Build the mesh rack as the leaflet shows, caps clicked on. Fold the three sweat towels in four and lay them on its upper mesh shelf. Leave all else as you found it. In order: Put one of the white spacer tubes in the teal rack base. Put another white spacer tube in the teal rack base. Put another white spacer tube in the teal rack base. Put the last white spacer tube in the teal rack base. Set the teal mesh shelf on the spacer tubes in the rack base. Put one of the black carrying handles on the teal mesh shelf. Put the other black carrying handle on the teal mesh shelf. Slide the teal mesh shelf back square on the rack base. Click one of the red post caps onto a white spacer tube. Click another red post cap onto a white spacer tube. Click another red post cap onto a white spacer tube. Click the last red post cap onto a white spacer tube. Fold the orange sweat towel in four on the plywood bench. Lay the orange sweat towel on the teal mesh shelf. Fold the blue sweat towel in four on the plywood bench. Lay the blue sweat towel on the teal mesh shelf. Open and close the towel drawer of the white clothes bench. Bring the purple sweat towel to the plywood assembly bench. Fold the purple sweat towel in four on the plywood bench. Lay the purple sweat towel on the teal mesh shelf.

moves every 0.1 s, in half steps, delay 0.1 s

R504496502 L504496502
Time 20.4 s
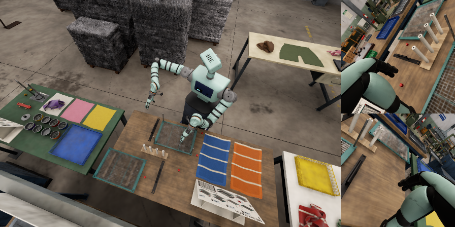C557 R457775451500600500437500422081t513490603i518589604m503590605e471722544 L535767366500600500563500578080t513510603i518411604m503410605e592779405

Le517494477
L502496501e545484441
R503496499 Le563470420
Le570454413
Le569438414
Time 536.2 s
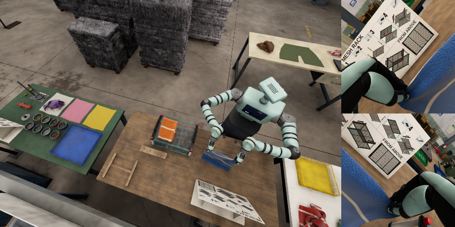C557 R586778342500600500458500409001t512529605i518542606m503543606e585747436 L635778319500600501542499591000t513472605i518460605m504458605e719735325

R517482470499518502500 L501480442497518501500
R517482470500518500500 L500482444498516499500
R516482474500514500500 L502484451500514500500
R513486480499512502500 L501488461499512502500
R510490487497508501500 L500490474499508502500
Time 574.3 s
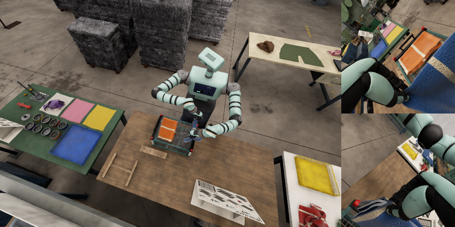C557 R559743397500600500595500469003t513527605i517541605m503543604e477714439 L546743356500600500596500473000t512473605i518460605m502461605e628723382

B504479508
B502487505
B501494502
hold
hold
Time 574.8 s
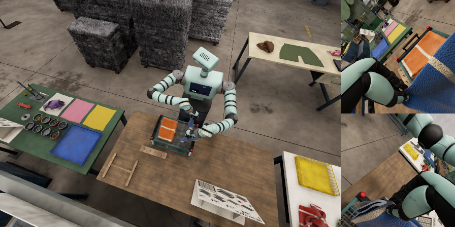C557 R552743398500600500596500471003t513527605i517541605m503543604e469714437 L540743357500600500597500475000t512473605i518460605m502461605e621723385

hold
hold
hold
hold
hold
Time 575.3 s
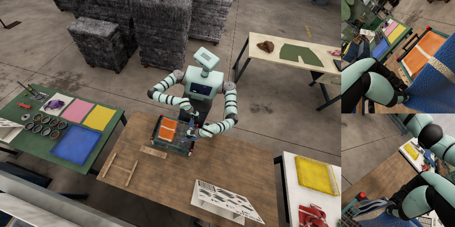C557 R553743398500600500596500471003t513527605i517541605m503543604e468714437 L541743357500600500597500475000t512473605i518460605m502461605e621723385

hold
R504500502 L504500502
R502514501e500516496 L502514501e494522498
R499532502e497532492 L499534502e495542491
R500544500e495544491 L500546500e498554488
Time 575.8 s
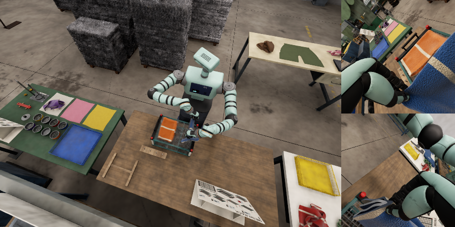C557 R553746398500600500596500471003t513527605i517541605m503543604e468715437 L541746357500600500597500475000t512473605i518460605m502461605e620725385

R500544500e495542491 L500544500e500550489
R501536503e495534491 L501534503e503542488
R502522505e496528489 L504520506500500500500e502534486
L503502508e502516490
R502494505 Le497502497
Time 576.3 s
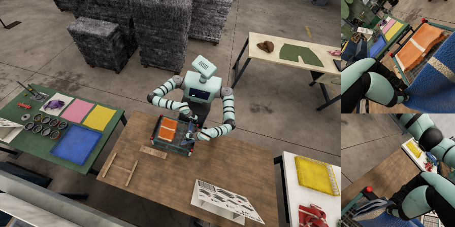C557 R553756397500600500596500471003t513527605i517541605m503543604e467725435 L541757356500600501597500475000t512473605i518460605m502461605e622738381

R502494505
hold
hold
hold
hold
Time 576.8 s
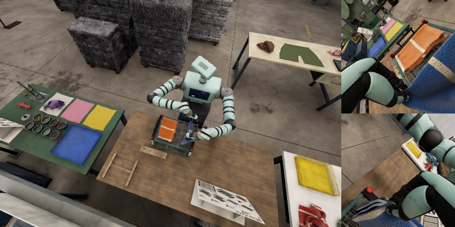C557 R553756398500600500596500471003t513527605i517541605m503543604e467726435 L541756357500600501597500475000t512473605i518460605m502461605e622738381

hold
hold
hold
hold
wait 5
R498504504 L498504504
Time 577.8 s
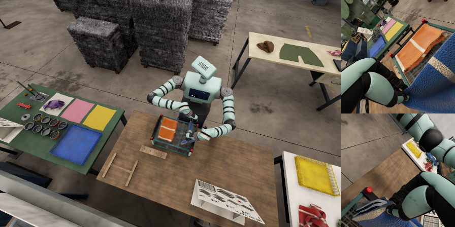C557 R553756398500600500596500471003t513527605i517541605m503543604e467726435 L541756357500600501597500475000t512473605i518460605m502461605e622738381

R494510504 L496510505
R489518506 L489518506
R483524508500502500500 L483522508497498501500
R476522511 L476520511497496501500
R470518513 L468516513500496500500
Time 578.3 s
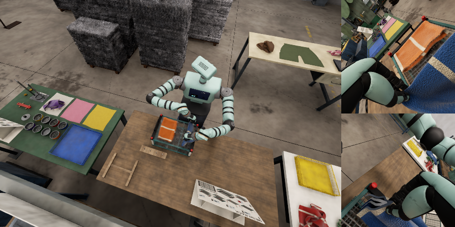C557 R550761399500600500595500470003t513527605i517541605m503543604e464729437 L537761358500600500597500476000t512473605i518460605m502461605e621741381

R466514514 L466512514500496500500
R464512513 L465510515499496502500
R466510514 L466508514499496502500
R466508514 L467508512500496500500
R467508512 L466508514500496500500
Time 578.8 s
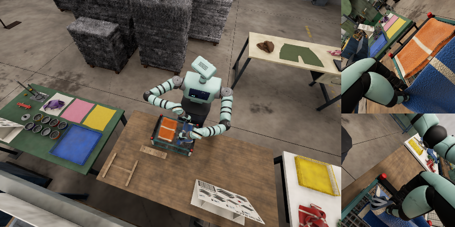C557 R540765402500600500595500470003t513527605i517541605m503543604e457732445 L527765361500600500598500480000t512473605i518460605m502461605e614743382

R466510514 L466508514500496500500
R466510514 L466510514499496502500
R466510514 L468510514499496502500
R467512512 L468512513
R468514513 L468514513500496500500
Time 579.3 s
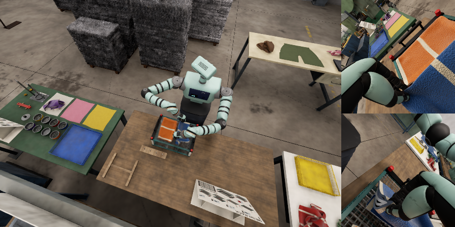C557 R529769405500600500595500470003t513527605i517541605m503543604e451734454 L517768364500600500599500483000t512473605i518460605m502461605e606743385

R468514513 L468514513
R469514511 L471514512497498501500
R469516511 L471514512497496501500
R468516513 L468514513500496500500
R468516513 L468514513500496500500
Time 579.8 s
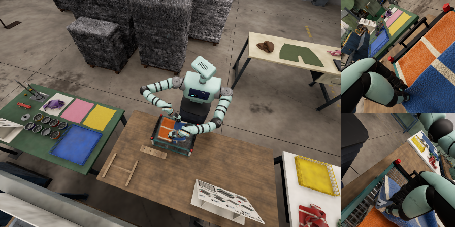C557 R520774408500600500595500470003t513527605i517541605m503543604e447735463 L508773367500600500599500486000t511473605i518460605m502461605e598744388

R468516513 L470516513499496502500
R469516511 L470516513499494502500
R471514512 L471514512500494500500
R474512510 L476510511500494500500
R479510508 L481508509499494502500
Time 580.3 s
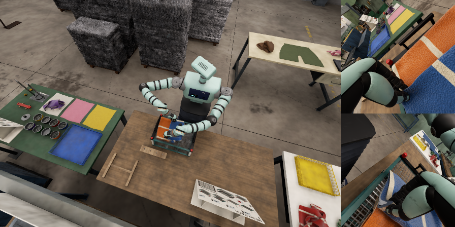C557 R511779411500600500595500470003t513527605i517541605m503543604e444736472 L499778370500600500600500491000t511473605i518460605m502461605e589744393

R487506505 L489504506499494502500
R494502504 L494502504
R498500504 L498500504
L501498503
hold
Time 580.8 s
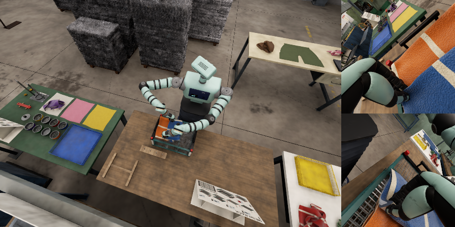C557 R508780412500600500595500470003t513527605i517541605m503543604e443736476 L495780371500600500600500494000t511473605i518460605m502461605e586744395

hold
hold
hold
hold
L506498501
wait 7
R504500500 L506496502
R507500499 L508498501
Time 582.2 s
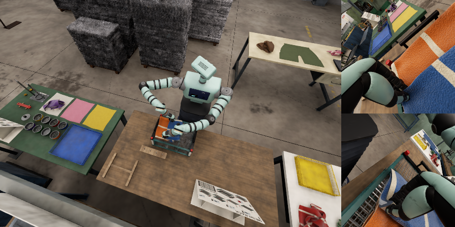C557 R508780412500600500595500470003t513527605i517541605m503543604e443736476 L496780371500600500600500494000t511473605i518460605m502461605e586744395

R512498498 L512500498
R513498499 L514500497500502500500
R516500498 L514500497
R517500496 L514500497500502500500
R517500496 L516498498
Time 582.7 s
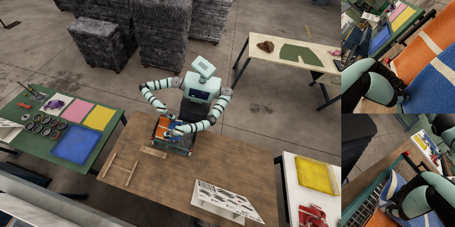C557 R510781411500600500595500470003t513527605i517541605m503543604e444737474 L498780370500600500600500493000t511473605i518460605m502461605e588745394

R516500498 L516498498499502502500
R514498497 L514500497
R512498498 L512500498500502500500
R509500499 L509498499
R506500501
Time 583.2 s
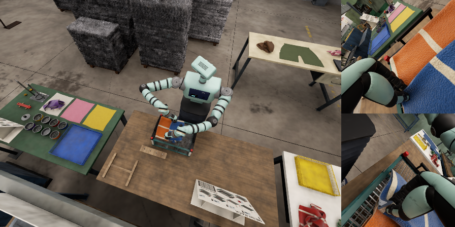C557 R513781410500600500595500470003t513527605i517541605m503543604e444738471 L501781369500600500600500491000t511473605i518460605m502461605e591747392

hold
R504498502
hold
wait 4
R504494502 L506490501501502503500
R506490501501500503500 L511484500500504504500
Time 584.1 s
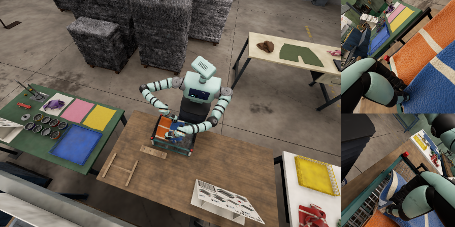C557 R514781410500600500595500470003t513527605i517541605m503543604e445738470 L501781369500600500600500491000t511473605i518460605m502461605e591747392

R509484499 L514474497501506507500
R510478498501500503500 L517466496502508512500
R510474498501500503500 L517462496502508512500
R512474498500500504500 L518462499502508512500
R512474498500500504500 L518464499503508514500
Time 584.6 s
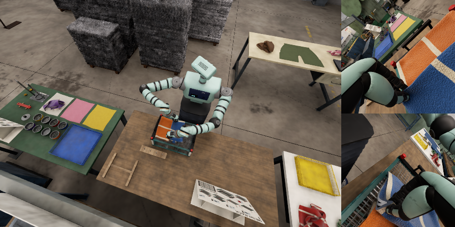C557 R515776409497600501595503470003t513527605i517541605m503543604e445736468 L504773368491600501598509484000t512473605i518460605m502461605e596747389

R512474498501500503500 L519466497503508514500
R512474498501500503500 L517468496503506512500
R512474498502500505500 L517472496503506512500
R512474498502500505500 L517476496503506514500
R514474497502500505500 L516478498504504515500
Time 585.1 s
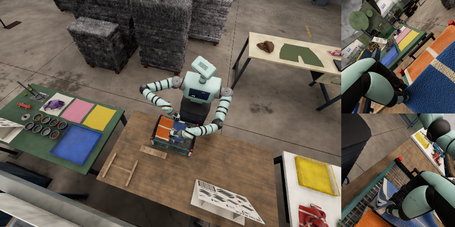C557 R518769408493600502595507470003t513527605i517541605m503543604e447732463 L508765366479598505595522478000t512473605i518459605m502461605e601748387

R514476497502500505500 L516482498504502515500
R514476497501500507500 L517484496504502515500
R514476497501500507500 L516482498504504515500
R516476498501500507500 L514482497503504514500
R517476496501500507500 L514484497503504514500
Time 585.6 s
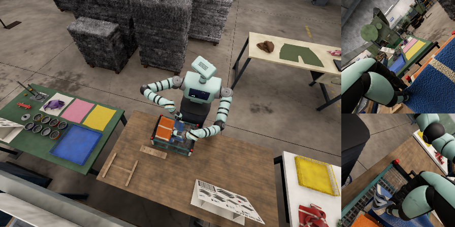C557 R521763407488599504595513470003t513526605i517540605m503542604e449728458 L511761365465593509590536477000t512473605i518459605m502461606e607752386

R517476496501500507500 L516484498504502515500
R517478496503498508500 L517484496504502515500
R517478496503500508500 L517484496504504515500
R519476497501500507500 L514482497503504514500
R517478496501500507500 L514484497503502514500
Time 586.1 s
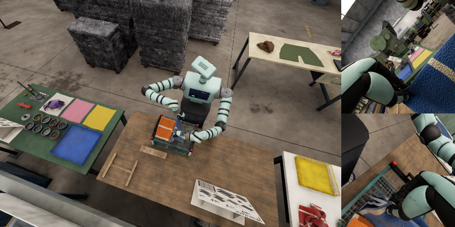C557 R525758406481598506593520471002t513526605i517540605m504542604e454722451 L514757364453587514584549476000t512472605i518459605m502461606e610756386

R514480497501500507500 L513486499503502512500
R512484498502500505500 L511488500502502510500
R509488499 L509490499501502507500
R506492501501500503500 L506492501502502505500
R504494502
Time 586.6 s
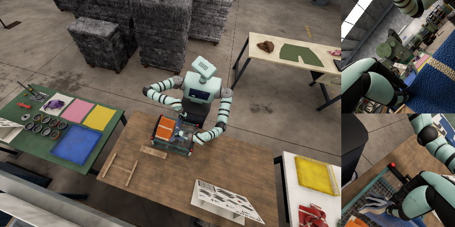C557 R527754405476597508592525471002t513526605i517540605m504542604e457718447 L517754363445582517578557475000t512472605i518459605m502461606e613759386

hold
hold
hold
hold
R504498502
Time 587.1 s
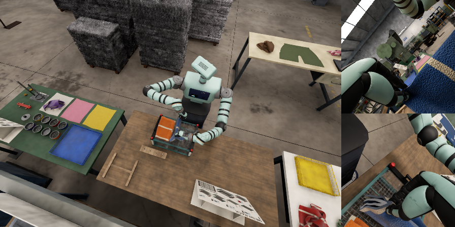C557 R528754405476597508592526471002t513526605i517540605m504542604e458718447 L517754363445582517578558476000t512472605i518459605m502461606e613760387

hold
hold
hold
hold
hold
hold
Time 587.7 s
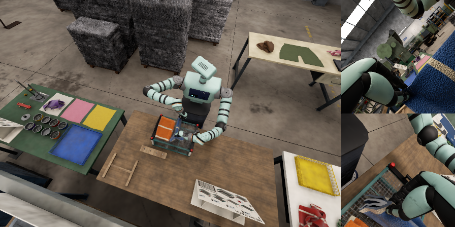C557 R528754405476597508592526471002t513526605i517540605m504542604e458718446 L517754363445582517578558476000t512472605i518459605m502461606e613760387

hold
hold
hold
hold
hold
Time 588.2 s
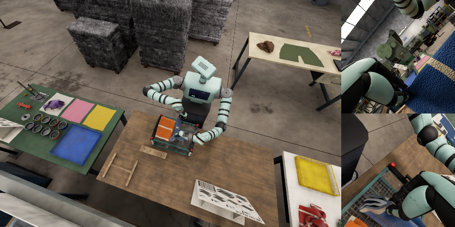C557 R528754405476597508592526471002t513526605i517540605m504542604e458718446 L517754363445582517578558476000t512472605i518459605m502461606e613760387

hold
hold
R513480499497500492500 L513480501496500485500
R526462496495500487500 L522462499490498472500
R532460496496500485500 L528458497489496469500
R537464496496500485500 L532462496491498470500
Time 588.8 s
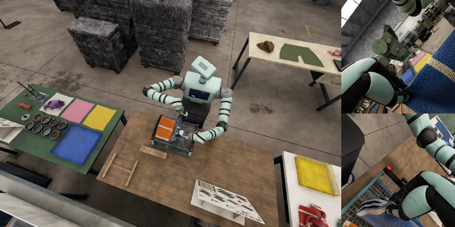C557 R530750404481598506593520471002t513526605i517540605m504542604e458717446 L519750363454588514584548474000t512472605i518459605m502461606e613753384

R538472492495500487500 L535468493492500473500
R541478491496500489500 L539476491492500477500
R544486489498500490500 L542484490493500480500
R549492486497500492500 L546490489495500481500
R554494486498500495500 L553492488496500483500
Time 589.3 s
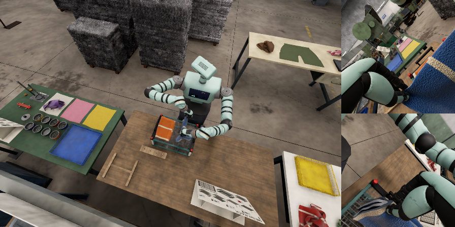C557 R541744401492600503595508470002t513527605i517541605m503543604e462717441 L529744360476597506593524472000t512473605i518459605m502461606e616739381

R558494486498500495500 L558492486496500483500
R564494484498500495500 L562494483495500482500
R565494485498500495500 L564494482496500485500
R566496483498500495500 L566494483497500488500
R566496483498500495500 L565496485497500488500
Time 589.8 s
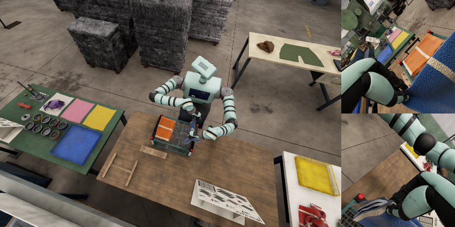C557 R558743396497600502595503470002t513527605i517541605m503543604e473716431 L546743355492600502596508472000t512473605i518460605m502461606e625734380

R564496484 L564496484498500490500
R564496484497500497500 L562496483499500493500
R562500483 L562500483
R562506483 L562508483
R559520484 L558520486
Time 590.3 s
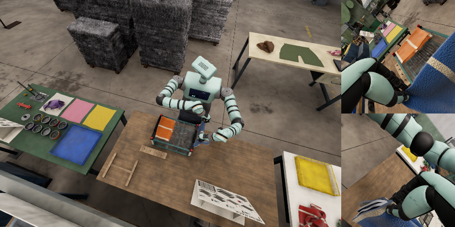C557 R576743390500600501596501470002t513527605i517541605m503543604e488715422 L564743349499600500596501472000t512473605i518460605m502461606e636732380

R549532486 L550530489498500499500
R527546494 L528544495
R504554502 L504554500
R491562507 L489562504
R483562508 L483562508
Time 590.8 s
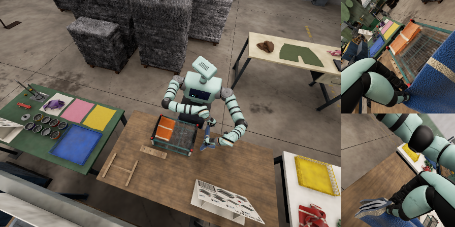C557 R587754387500600500595500470002t513527605i517541605m503543604e496721418 L575754346499600500596501472000t512473605i518460605m502461606e645740382

R479544508 L479544508
R474524510 L474522510
R461510516 L461510516
R445506522 L445506522
R429502524 L429502524
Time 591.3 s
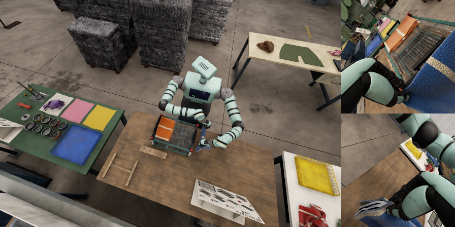C557 R580765389500600500595500470002t513527605i517541605m503543604e489729420 L568765348499600500596501472000t512473605i518460605m502461606e642747382

R426500525 L426498525
R453498517 L453498519
R486496507
R501498503 L504496502
hold
